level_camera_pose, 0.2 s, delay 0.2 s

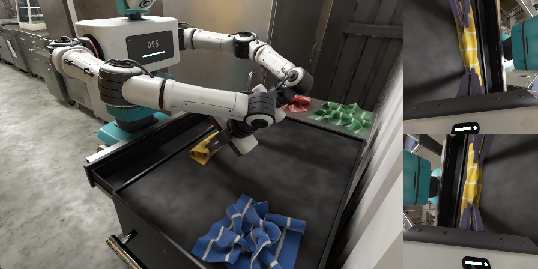R 29 397 568, -36 75 55, 60 64 -47, 4. L 117 399 682, -62 75 23, -61 -64 47, 4. Base. Camera 1382, 0 53 85, 100 0 0
R507599392464575555560564453004 L529600420438575523439436547004 B500500500

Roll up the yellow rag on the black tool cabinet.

R510598390467579552563559450014 L532599418442579520436441549020
